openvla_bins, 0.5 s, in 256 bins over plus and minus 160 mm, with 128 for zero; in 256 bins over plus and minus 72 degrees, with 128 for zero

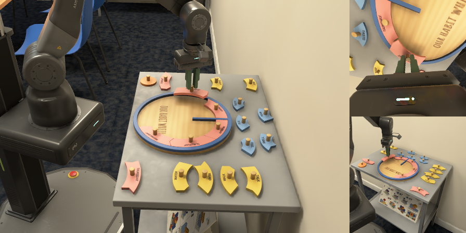R 56 -103 1188, -2 81 59, -94 19 -30, 12. Camera 681, 2 -81 -59

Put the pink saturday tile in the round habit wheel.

127 142 134 129 124 125 20
